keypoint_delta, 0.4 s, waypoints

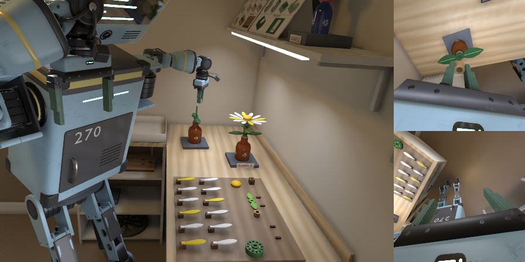R -220 213 613, 0 100 0, -56 0 -83, 110. L 51 460 1657, -1 100 1, -35 0 -94, 22. Base. Camera 733, 3 36 93, 100 -7 0

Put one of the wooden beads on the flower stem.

R500500500 L486520502503501510495501490 B500500500
